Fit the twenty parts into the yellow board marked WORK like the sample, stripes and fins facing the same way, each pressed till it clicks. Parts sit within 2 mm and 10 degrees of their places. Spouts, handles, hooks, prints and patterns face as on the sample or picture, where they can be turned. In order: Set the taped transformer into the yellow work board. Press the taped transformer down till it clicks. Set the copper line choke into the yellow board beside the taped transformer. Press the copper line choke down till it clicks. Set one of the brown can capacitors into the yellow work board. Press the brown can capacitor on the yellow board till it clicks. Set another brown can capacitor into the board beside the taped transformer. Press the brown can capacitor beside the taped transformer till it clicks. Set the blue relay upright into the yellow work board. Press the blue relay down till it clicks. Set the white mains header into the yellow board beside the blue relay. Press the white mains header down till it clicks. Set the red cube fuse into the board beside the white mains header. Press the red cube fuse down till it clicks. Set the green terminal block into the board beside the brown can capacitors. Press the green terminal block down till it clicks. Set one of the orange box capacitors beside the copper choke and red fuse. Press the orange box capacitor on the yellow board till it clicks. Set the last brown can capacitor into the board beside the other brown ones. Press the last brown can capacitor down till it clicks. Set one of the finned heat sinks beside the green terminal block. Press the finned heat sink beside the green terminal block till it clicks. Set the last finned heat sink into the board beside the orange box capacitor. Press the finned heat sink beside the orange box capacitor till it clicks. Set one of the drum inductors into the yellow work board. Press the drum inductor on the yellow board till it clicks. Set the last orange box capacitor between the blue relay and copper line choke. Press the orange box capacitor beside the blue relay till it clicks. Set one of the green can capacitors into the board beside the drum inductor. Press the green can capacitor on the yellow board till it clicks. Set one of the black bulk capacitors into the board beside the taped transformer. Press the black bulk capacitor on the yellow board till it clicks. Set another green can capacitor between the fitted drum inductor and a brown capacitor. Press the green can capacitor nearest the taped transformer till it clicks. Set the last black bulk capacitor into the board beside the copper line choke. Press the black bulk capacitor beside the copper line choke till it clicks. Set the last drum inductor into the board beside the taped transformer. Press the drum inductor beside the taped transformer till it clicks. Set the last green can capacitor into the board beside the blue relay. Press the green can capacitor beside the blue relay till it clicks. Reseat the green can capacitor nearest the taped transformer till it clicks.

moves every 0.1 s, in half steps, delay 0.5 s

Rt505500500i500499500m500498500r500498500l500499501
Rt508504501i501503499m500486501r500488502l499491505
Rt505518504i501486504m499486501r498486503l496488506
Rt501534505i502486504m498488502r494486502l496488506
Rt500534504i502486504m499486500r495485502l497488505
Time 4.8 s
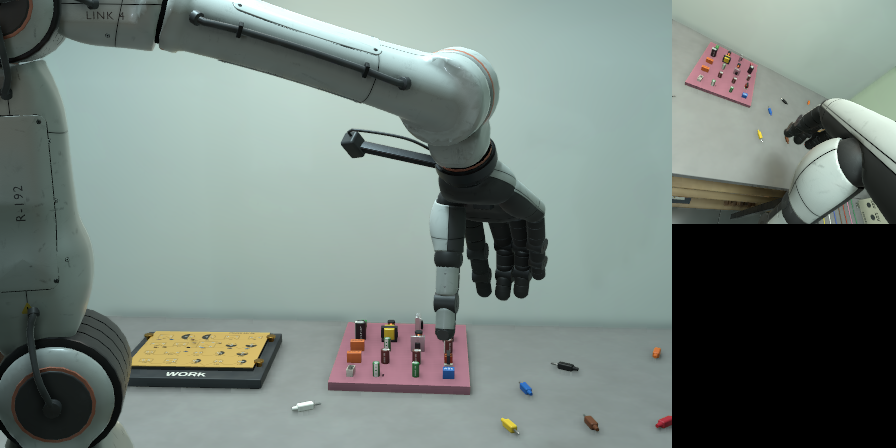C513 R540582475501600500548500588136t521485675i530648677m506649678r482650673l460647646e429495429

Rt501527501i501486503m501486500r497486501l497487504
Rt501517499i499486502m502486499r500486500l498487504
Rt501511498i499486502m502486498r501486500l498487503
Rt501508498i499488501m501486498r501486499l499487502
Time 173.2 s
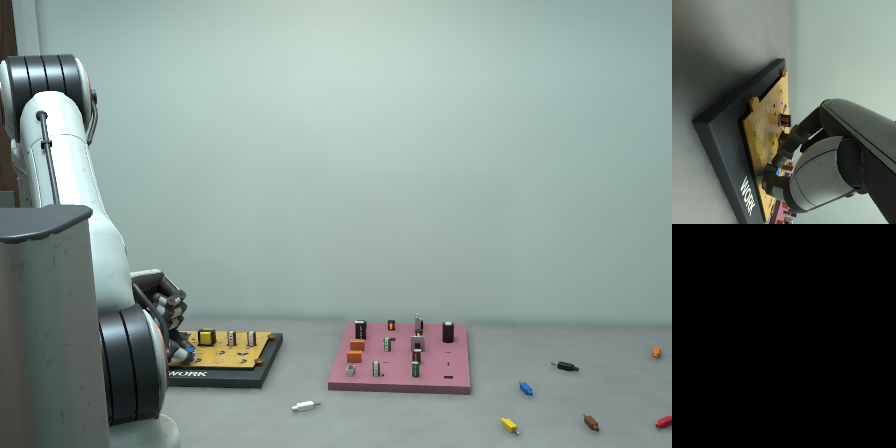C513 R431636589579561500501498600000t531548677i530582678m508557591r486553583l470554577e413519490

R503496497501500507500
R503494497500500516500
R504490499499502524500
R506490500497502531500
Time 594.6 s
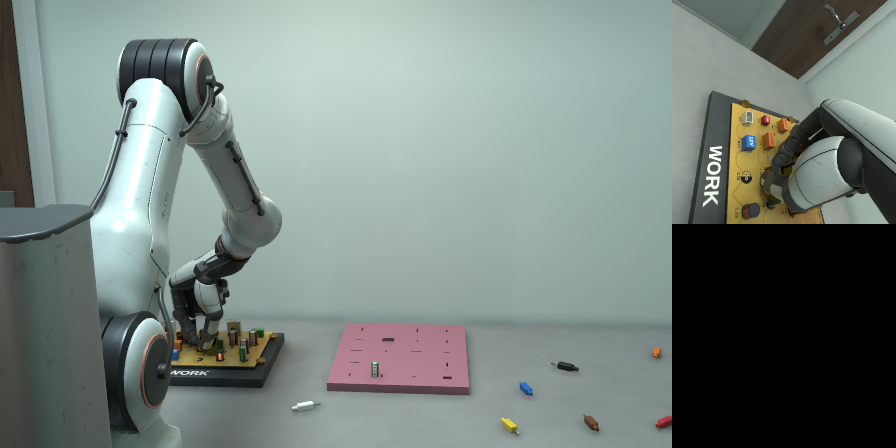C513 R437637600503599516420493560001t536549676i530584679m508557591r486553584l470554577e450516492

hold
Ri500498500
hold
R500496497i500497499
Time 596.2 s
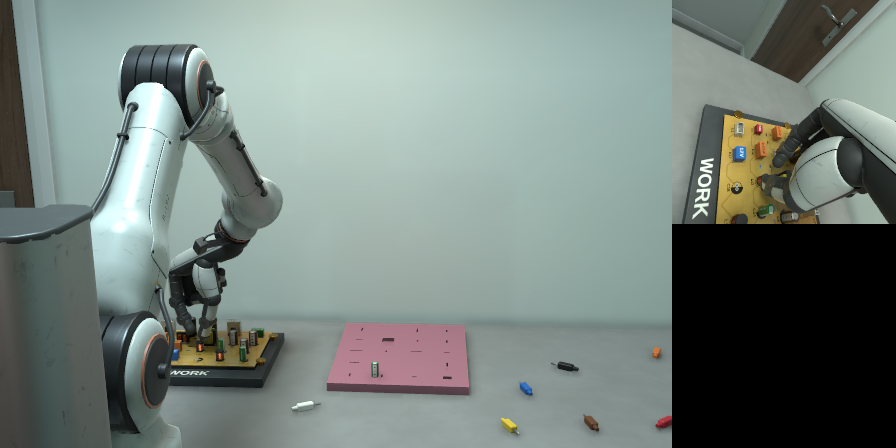C513 R435632603500600504420497560004t531546677i530585678m508557591r486553584l470554577e449519495

R502518496
R502526496t499500500
R500532494
R500538494t498499501
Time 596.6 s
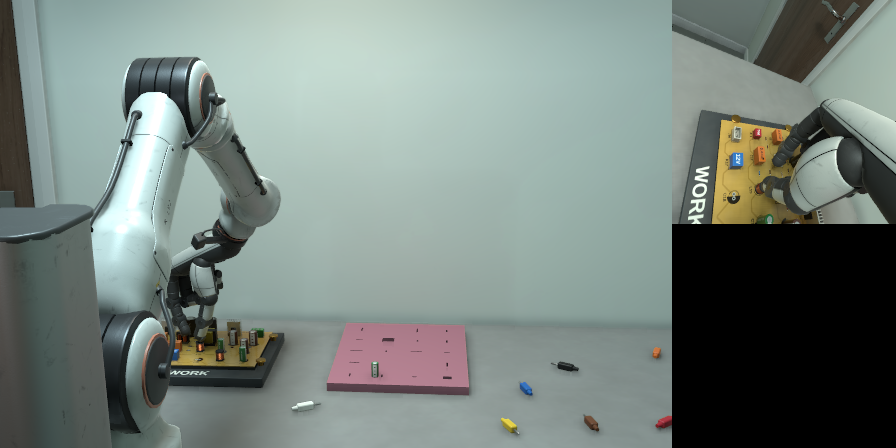C513 R433634604499600501420498560005t530545677i530585678m508557591r486553583l470554577e449521498

R500540494t499497502
Rt501495503
Rt501491503
Rt501488503
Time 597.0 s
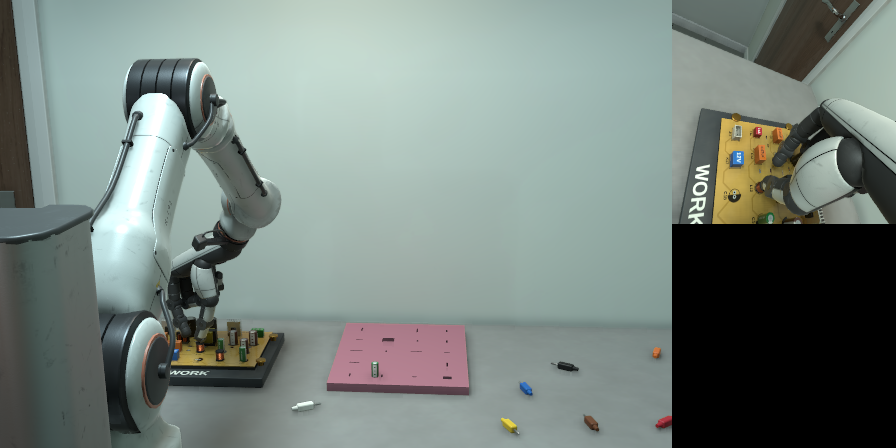C513 R434634604499600501420499560003t531547676i530585678m508557591r486553583l470554577e449522498

R498538494t500485503
R498526491t500483502
R501510492503502503500t500482502
R511486488504512502500t500481502
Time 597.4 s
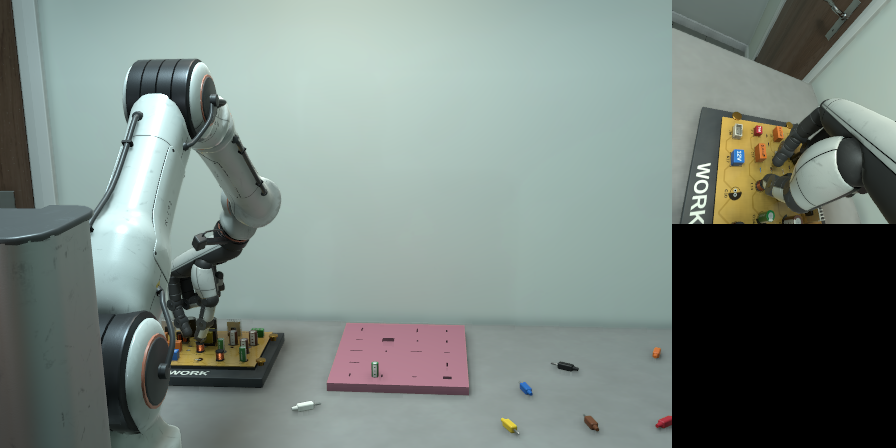C513 R434634604500600500420500560001t531548677i530585678m508557591r486553583l470554577e449522499

R526464484504524502500
R539454481504542499500t499505499
R549468477505556496500t499514499
R552484478505562496500t499515498
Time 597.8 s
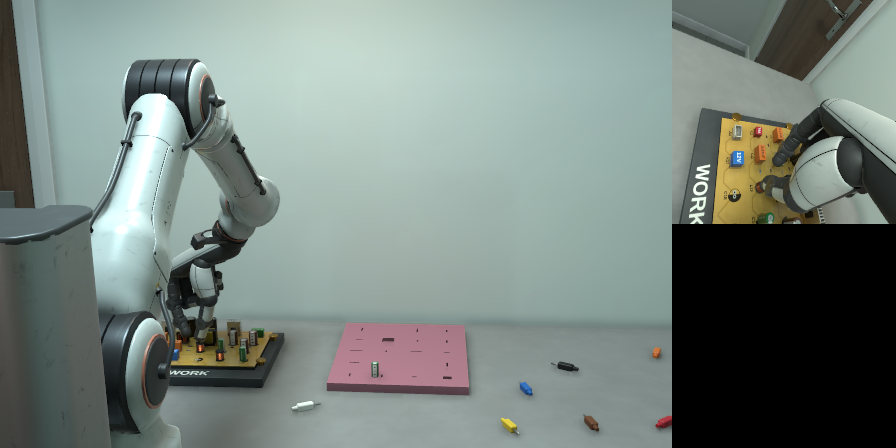C513 R433634604500600500421500561005t530544677i530585678m508557591r486553583l470554577e449521498

R552490478503560495500
R541492481502548493500t500504499
R533494483500540494500
R528498487500534494500
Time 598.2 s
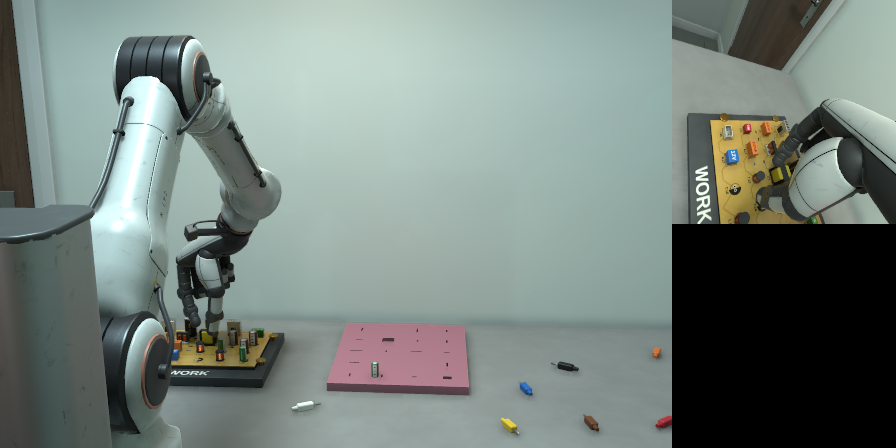C513 R441628600501600502442498581014t530536678i530586678m508557591r486553583l470554577e449512487

R527498488500532494500
R524496488500528494500
R522496492500524494500
R521498490499522496500
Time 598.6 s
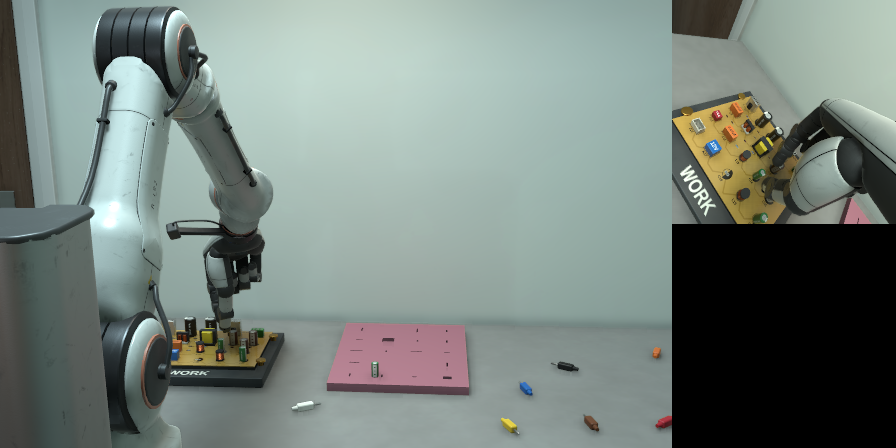C513 R451626596504600503477498597005t530545677i530586678m508557591r486553583l470554577e447506478

R519500492499522496500
R519498492499522496500
R521498490499524496500
R525498489499528496500
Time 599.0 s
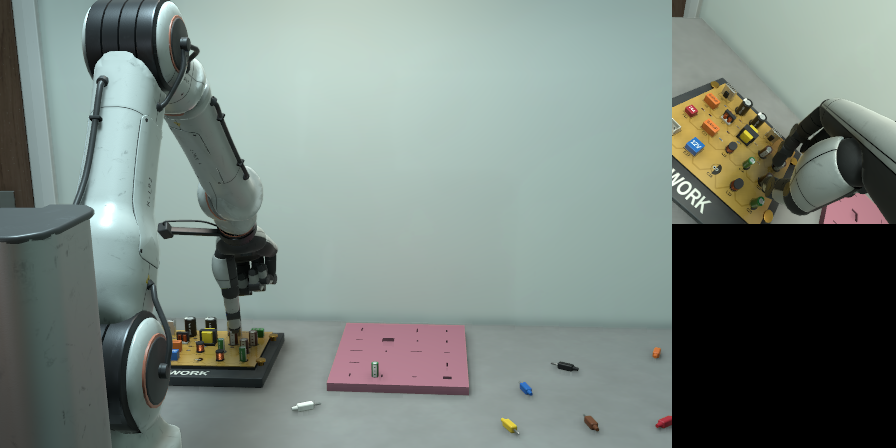C513 R456626594507600502498498600005t530545677i530586678m508557591r486553583l470554577e446504475

R526496491499530496500
R528496490499530496500
R537496488499540496500
R547498484499552493500
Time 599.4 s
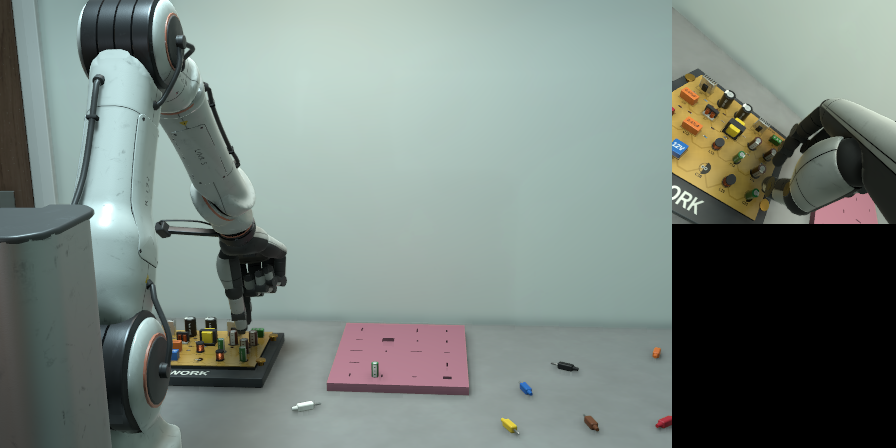C513 R461626592508600500516498599005t530545677i530586678m508557591r486553583l470554577e445504474

R554498481498560491500
R556498479496562493500
R556498479495562494500
R557498481493564495500
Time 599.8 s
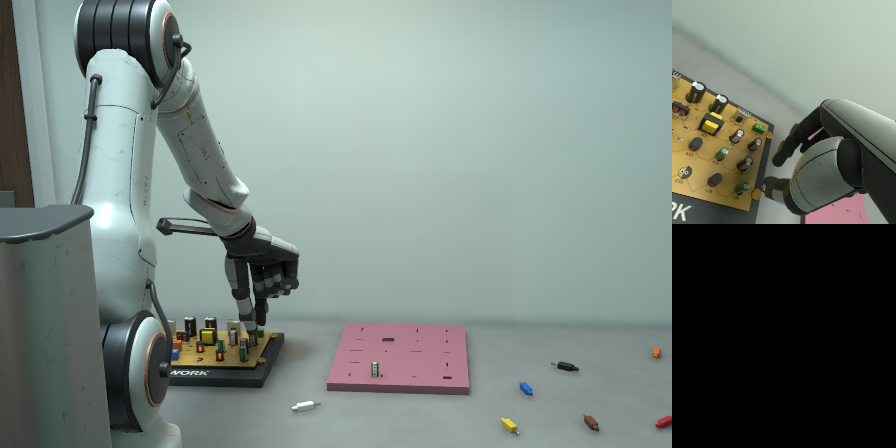C513 R467626590509600497540499591005t530545677i530586678m508557591r486553583l470554577e444504474

R554498481492562494500
R556500479492564494500
R557502478492564496500
R557502478493562498500
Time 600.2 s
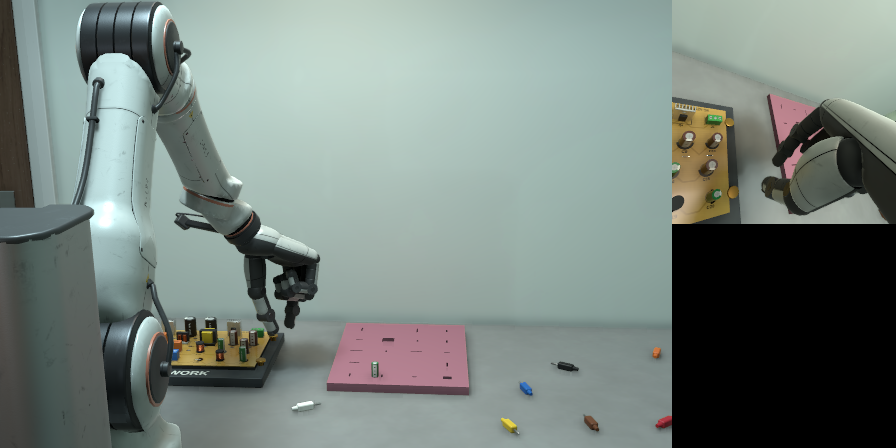C513 R479626586510599491577498563005t530545677i530586678m508557591r486553583l470554577e443506479

R559504480493564498500
R559506480492562499500
R559510477490562501500
R557512478493562501500
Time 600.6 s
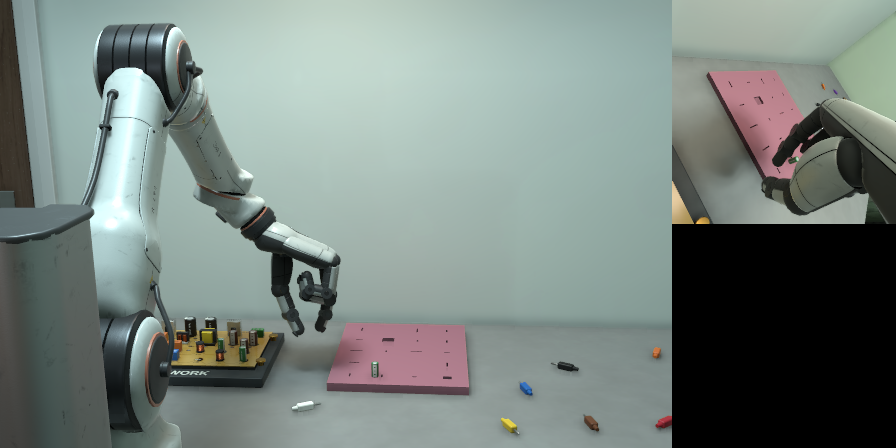C513 R491626581505598483598498521005t530545677i530586678m508557591r486553583l470554577e446513489

R554516478493560501500
R546522480494550502500
R531524487497534503500
R516522492497518503500
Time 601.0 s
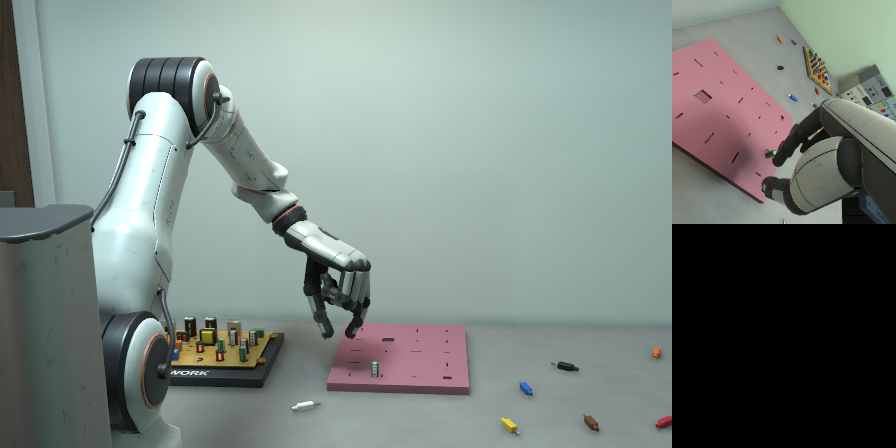C513 R503627577496598479597498475005t530545677i530586678m508557591r486553583l470554577e453524500

R506514495497506500500
hold
R499498498500500500500
hold
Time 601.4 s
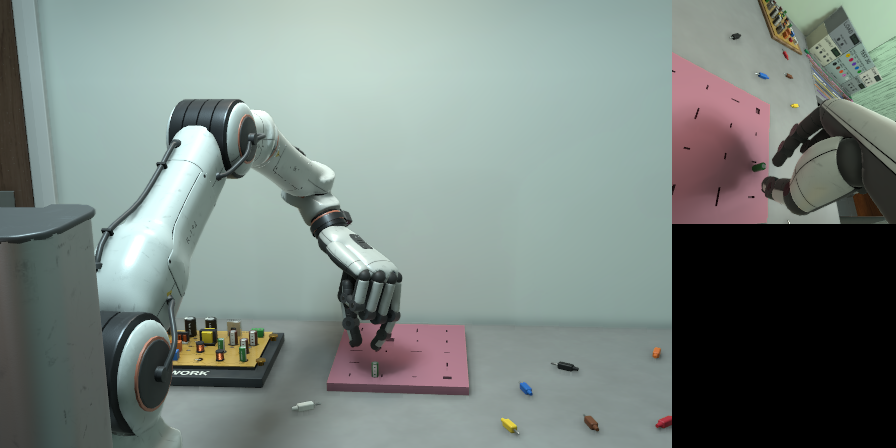C513 R513631573487597479581498441005t530545677i530586678m508557591r486553583l470554577e462537508

hold
R505504496
R508510494500498500500
R506518492
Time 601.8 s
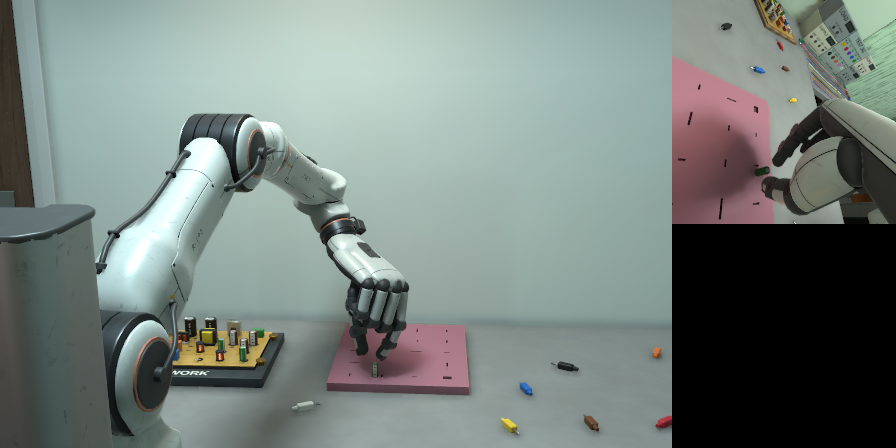C513 R514633572486597478579498438005t530545677i530586678m508557591r486553583l470554577e463539509

R503526495
R500526497
R499520498
R499508498
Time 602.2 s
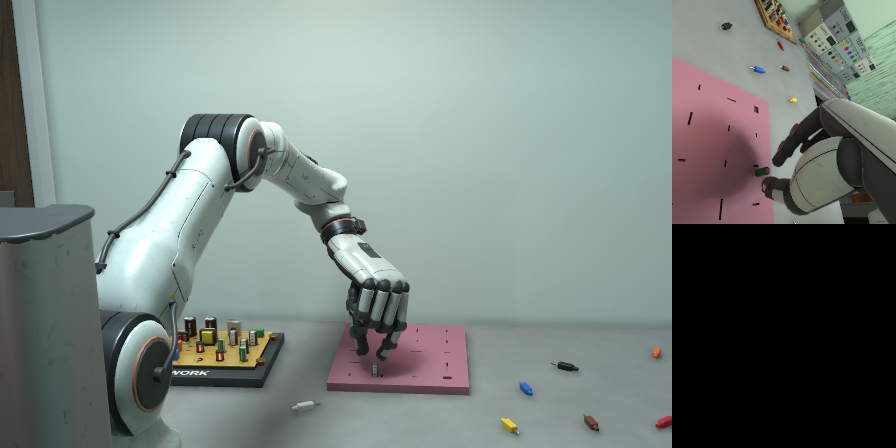C513 R515634572486597478579498439005t530545677i530586678m508557591r486553583l470554577e463540509

hold
hold
Rt499504500i500495498
hold
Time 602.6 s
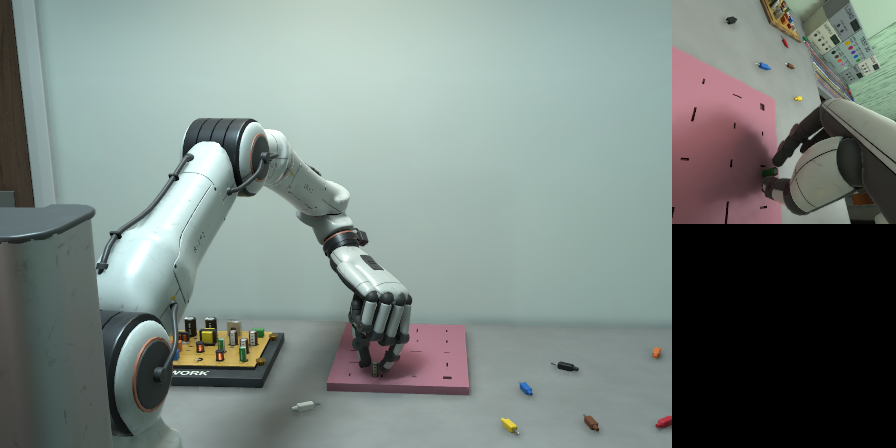C513 R515640572486597478579498439005t530545677i530586678m508557591r486553583l470554577e464541510

Rt499504500i500495498
Rt500503500i500495498
Ri500495498
hold
Rt501503500
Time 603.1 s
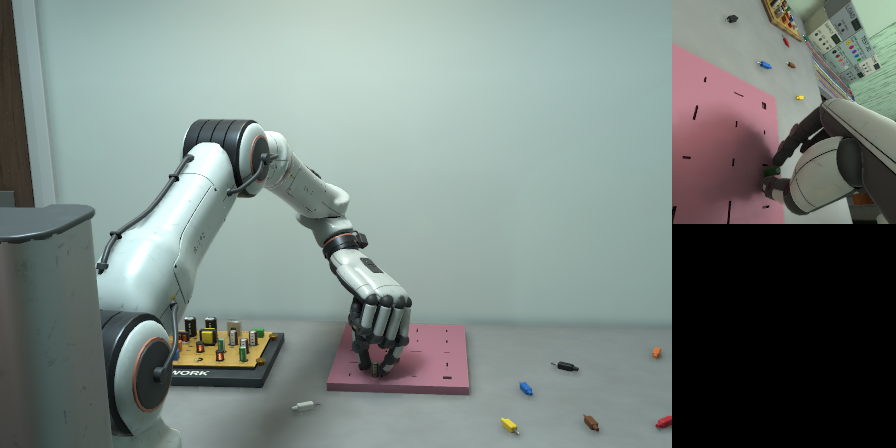C513 R515640572486597478579498439002t529547677i530583677m508557591r486553583l470554577e464542510

Rt501504500i500496499
Rt501505499
hold
Rt501502499
Rt501500499
hold
Rt500501500
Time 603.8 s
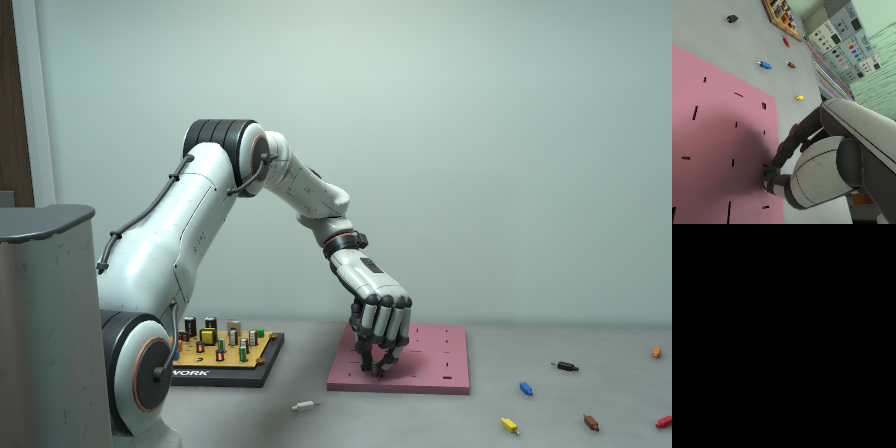C513 R515640572486597478579498439000t530551678i531581676m508557591r486553583l470554577e464541510

R499496498t501502500
R499494498t501503500
R499492498t501504499
R499492498t501505499
R500492500
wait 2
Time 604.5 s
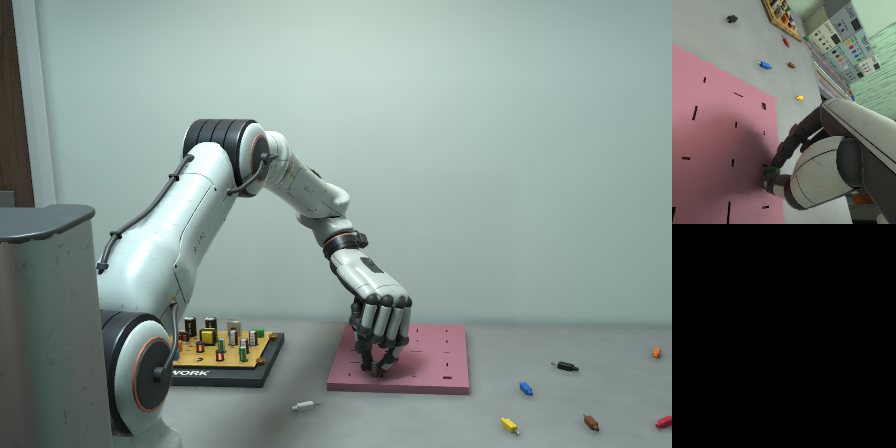C513 R515640572486597478579498439000t530550678i531581676m508557591r486553583l470554577e464541510

hold
R500500497
R500502497
R499504498
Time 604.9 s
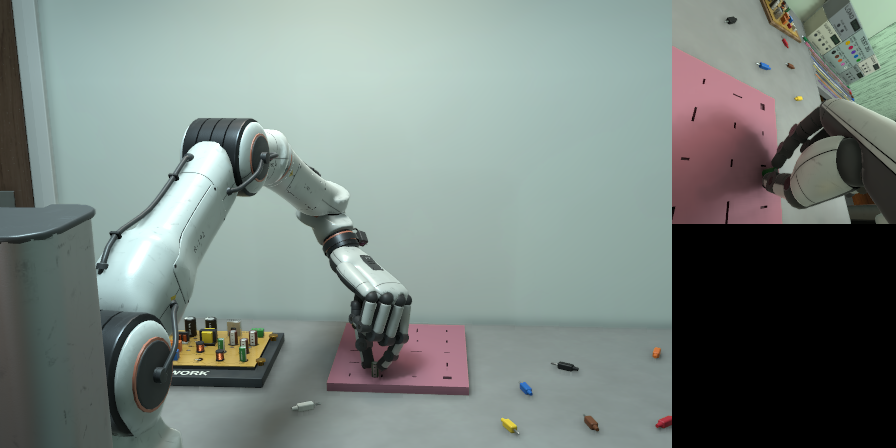C513 R515639572486597478579498439000t531551678i531581677m508557591r486553583l470554577e464541510

R499508498
R499508498
R497506497t498500500
Rt499500499
Rt500498499
R499500498
Rt501500500
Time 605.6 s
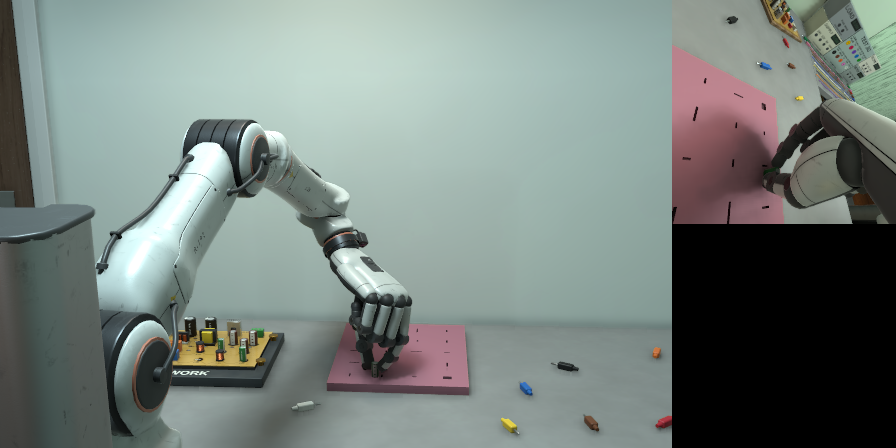C513 R515640572486597478579498439000t531551678i531581676m508557591r486553583l470554577e464542510

Rt501502500
R499498498t499502500
Rt498503500
R499496498t496504500
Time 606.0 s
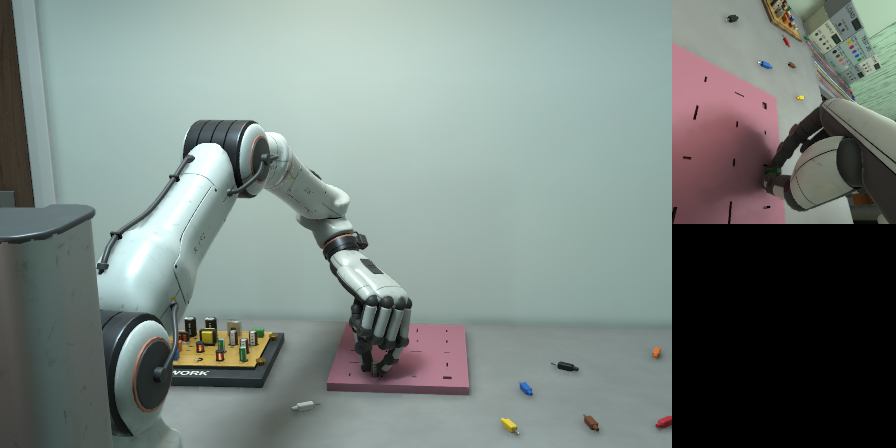C513 R515641572486597478579498439000t531549677i531580676m508557591r486553583l470554577e464542510

Rt498505500
Rt500505500
R499498498t502506499
Rt502506498
Rt503518494i499490496
Rt504522493
Rt504523492
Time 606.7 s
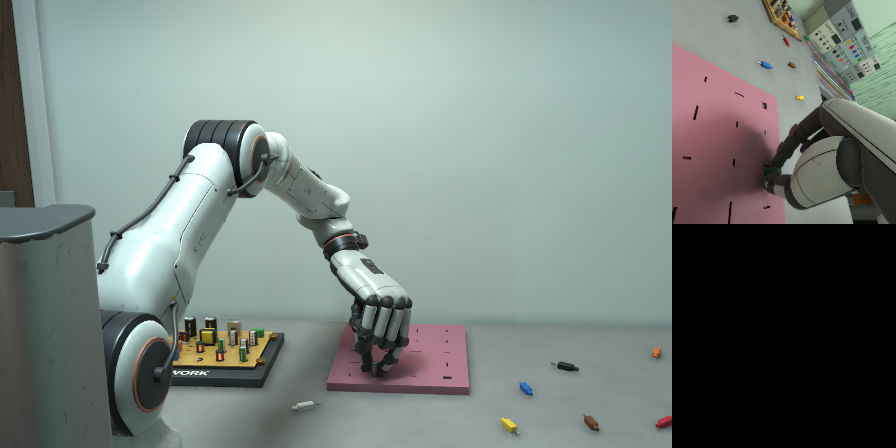C513 R515640572486597478579498439000t529551678i531581677m508557591r486553583l470554577e464542510

Rt504523491
Rt504524491
Rt504524490
hold
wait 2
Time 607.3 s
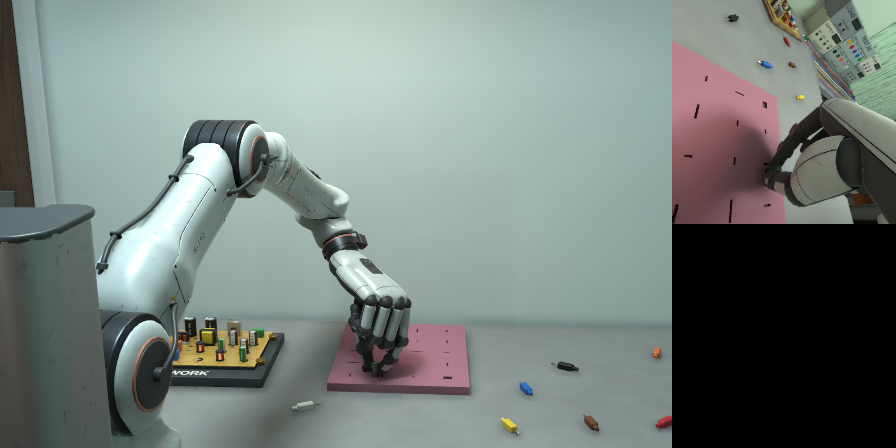C513 R515640572486597478579498439000t530555677i531583677m508557591r486553583l470554577e464542510

hold
R500498497500492500500
R499496498500484500500
R497496497502474499500
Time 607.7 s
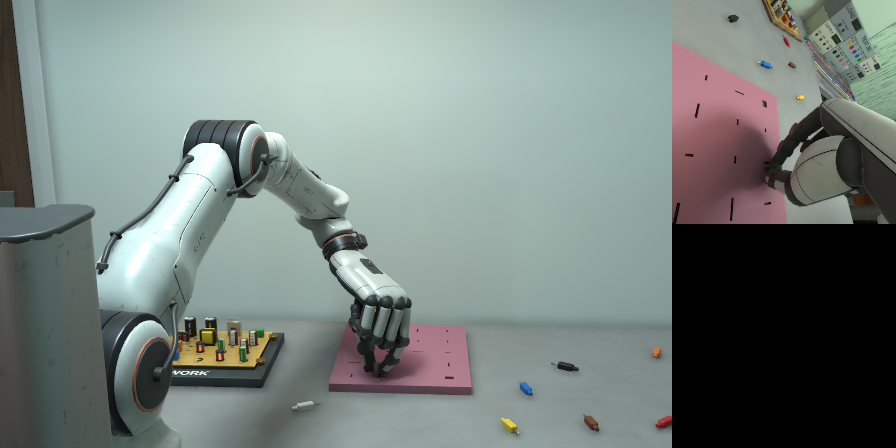C513 R515640572486597478579498439000t531557676i531585677m508557591r486553583l470554577e464542510

R499496496502466499500
R499494496500464500500
R499494496500464500500
R500496497503464500500
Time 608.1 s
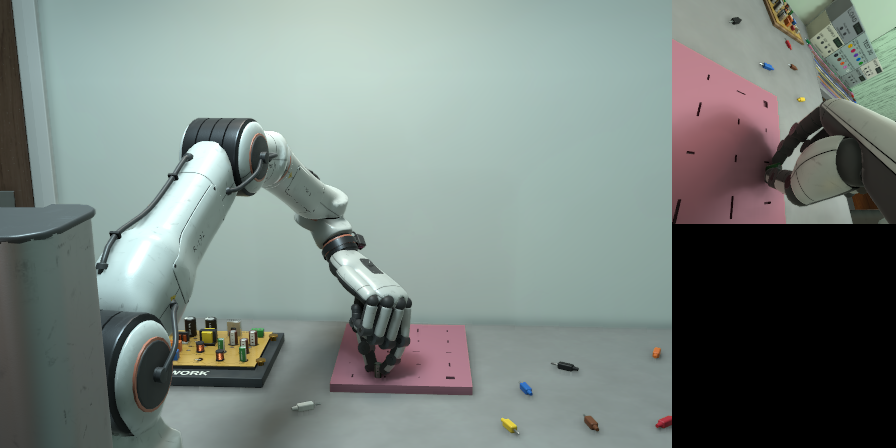C513 R515640572487597477583497444000t532558676i531585677m508557591r486553583l470554577e463540509

R499494498503466500500
R499494498502472499500
R499496498502480499500
R499496498502490499500
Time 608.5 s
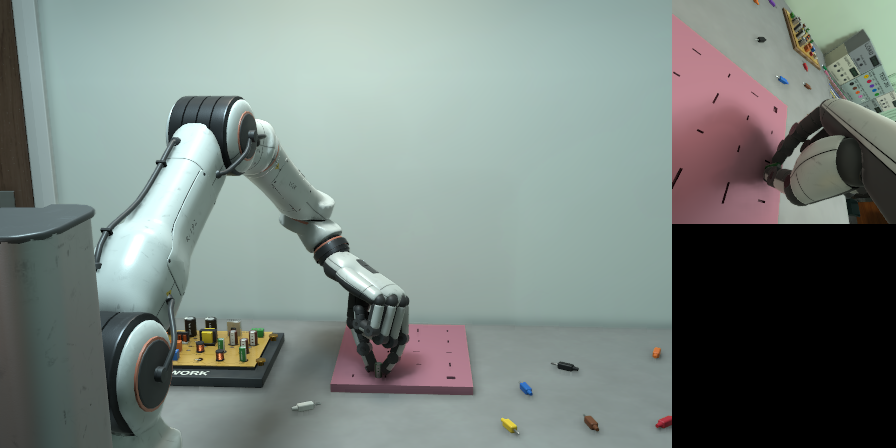C513 R515640571494596474595497468000t534559675i531586678m508557591r486553583l470554577e460531505

hold
hold
R500496500500514500500
R500496500501530502500
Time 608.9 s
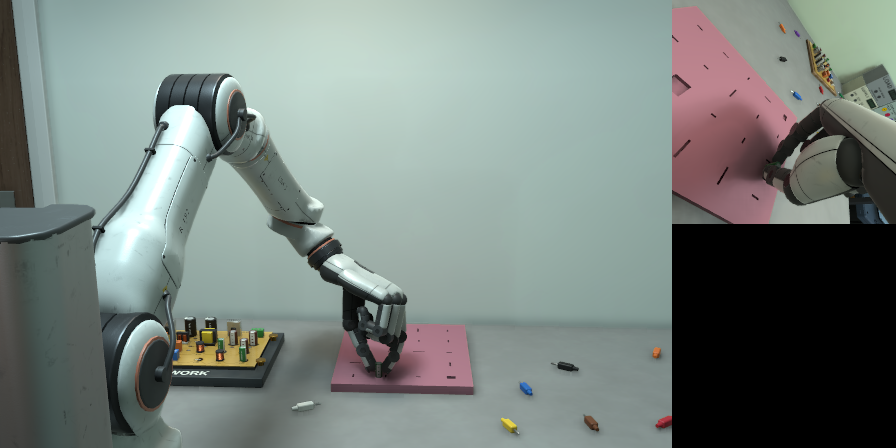C513 R516640571500597474599497489000t536559675i531586678m508557591r486553583l470554577e458525500

R503498500501540504500
R502498499502544509500
R503498497506542513500
R506498495510538521500
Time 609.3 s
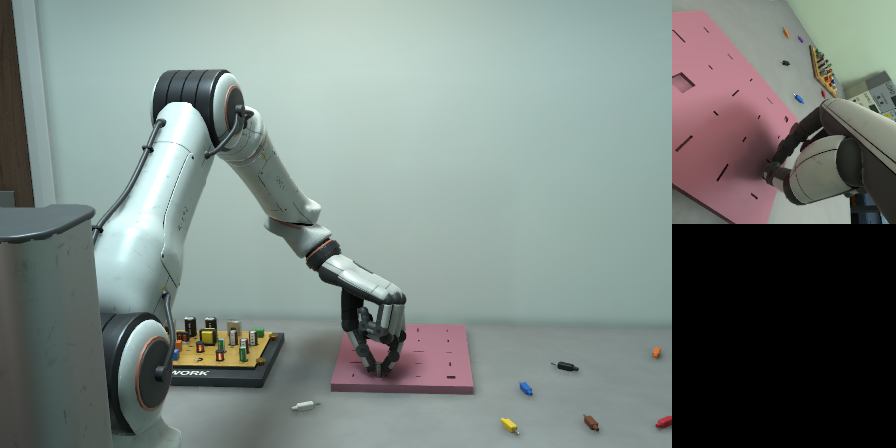C513 R515640571499597474599497486000t536559675i531587678m508557591r486553583l470554577e458526501

R508496494512526524500
R508498494515514524500
R505498493514506522500
R505498493514502520500
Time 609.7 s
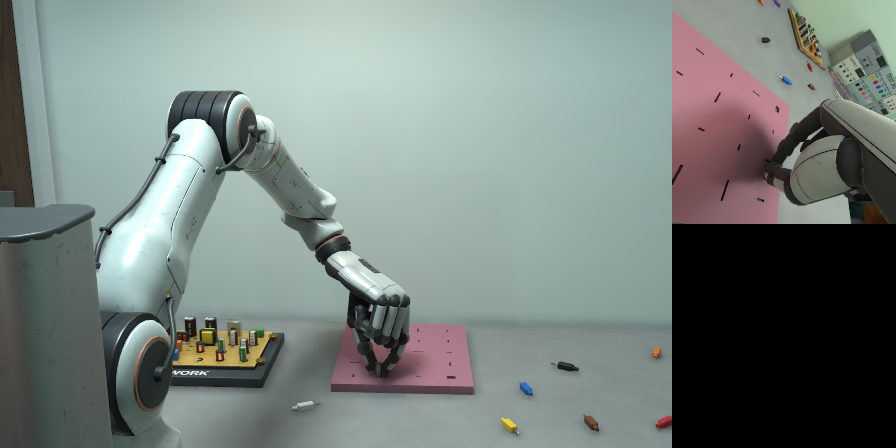C513 R515640571486597479590503456000t534559675i531587678m508557591r486553583l470554577e462533505

hold
R499498496504500505500
hold
R499500498
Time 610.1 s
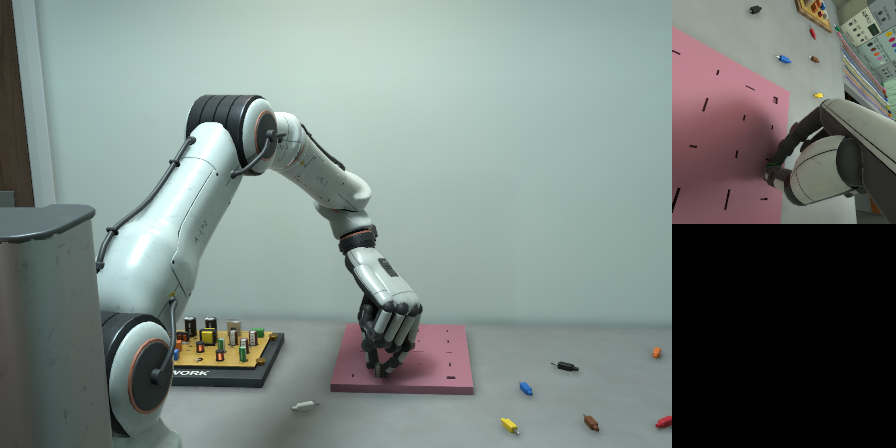C513 R516640571468594491581522446000t534559675i531587678m508557591r486553583l470554577e468533503

R499500498500500500500t493502500
R497500500495500494500t489504500
R496498501491500489500t489505499
Rt492511497
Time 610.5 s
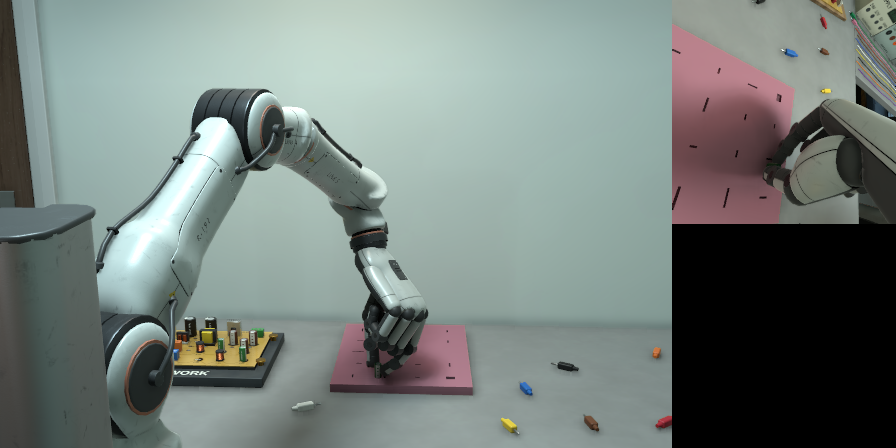C513 R516639571463593494580528447000t535559675i531586678m508557591r486553583l470554577e470531501

Rt497515495
R499498496t503518493
hold
Rt506500500
Rt506486501i499509502
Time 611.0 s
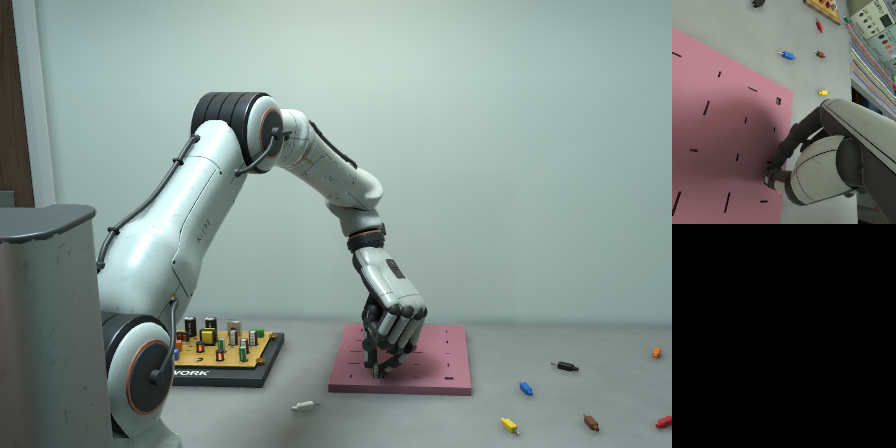C513 R516640571468594491581522446000t526555677i531579675m508557591r486553583l470554577e468533503

Rt505486501i499509502
Rt502486501
Rt499489501i500509501
Ri500509501
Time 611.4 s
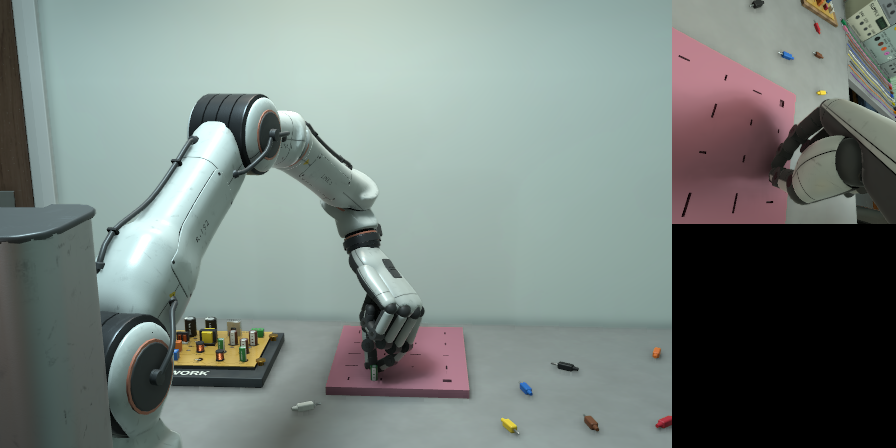C513 R515640571468594490581522446000t526562675i530577675m508557591r486553583l470554577e468533503

Rt499496500i500509501
Ri500504501
hold
hold
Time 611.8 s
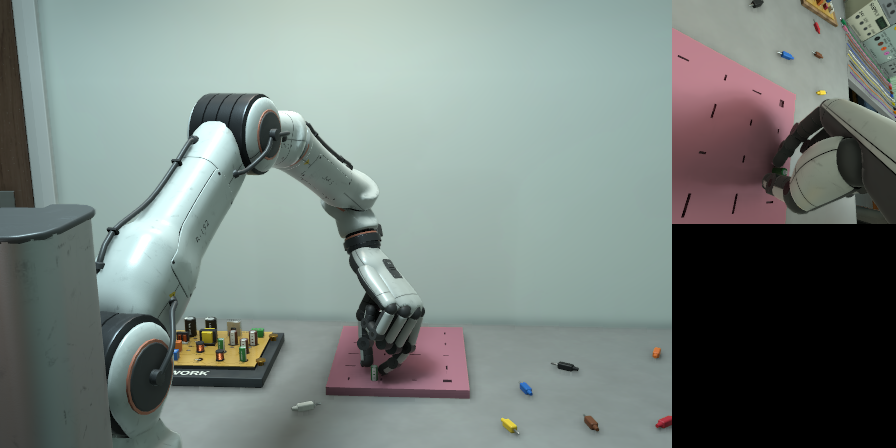C513 R516640571468594490581522446004t531546677i530586677m508557591r486553583l470554577e468533503

hold
R499492498
R499486498
R499478498
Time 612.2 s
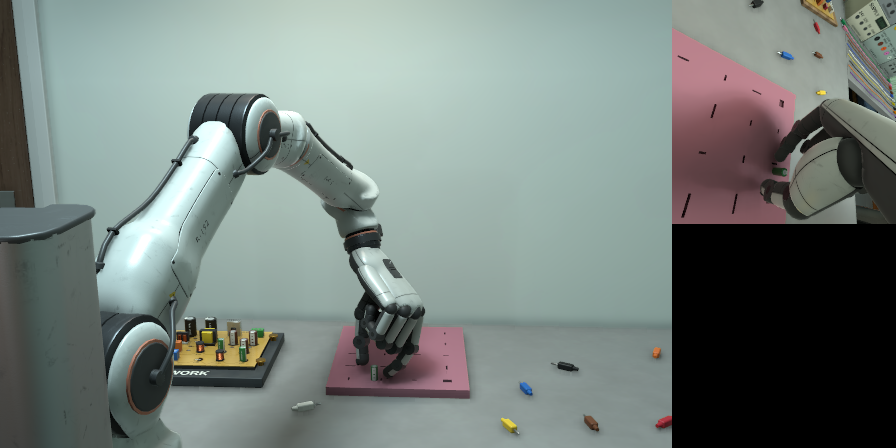C513 R516640571468594490581522446014t530541677i530595678m508557591r486553583l470554577e468533503

R500472497
R502468499
R499470498
R499482498
R499492498
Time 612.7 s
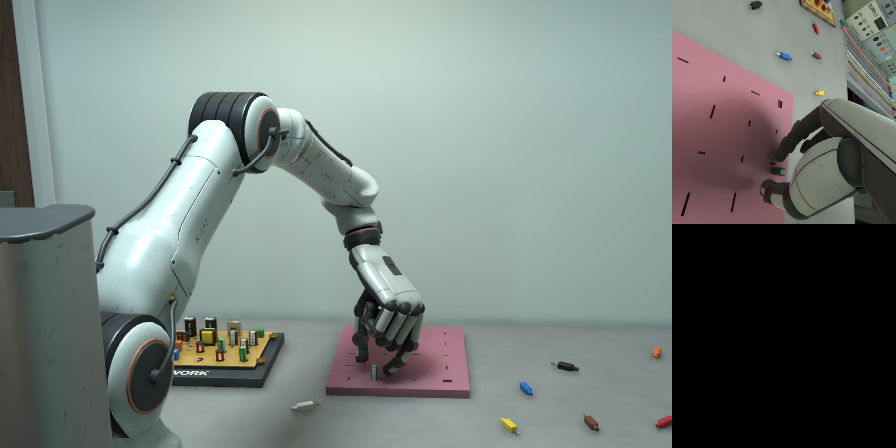C513 R516637571468594491581522446014t530541677i530595678m508557591r486553583l470554577e468532502

hold
hold
Rt500489500i500507500
Rt500483500
